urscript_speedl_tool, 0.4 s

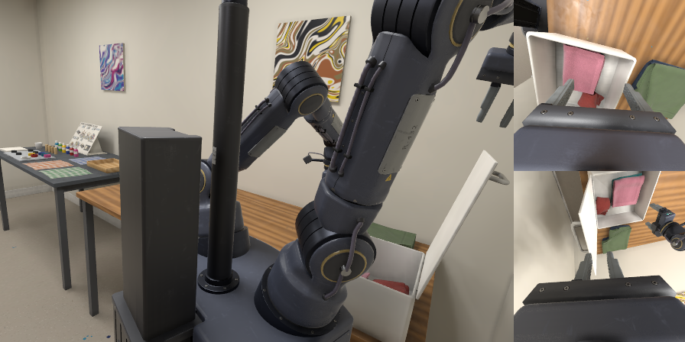R 468 -14 562, 11 89 44, -81 -17 57, 28. L 266 298 869, 4 100 1, 46 -3 89, 94. Base. Camera 550, 2 23 97, 100 -8 0

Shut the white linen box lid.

speedl(in_tool([0.000, 0.000, 0.000, 0.00, 0.00, 0.00]), a=5) # right
rq_move(191) # right
speedl(in_tool([0.202, 0.054, -0.006, 0.00, 0.00, -0.11]), a=5) # left
rq_move(46) # left
set_base([0.000, 0.000, 0.000])
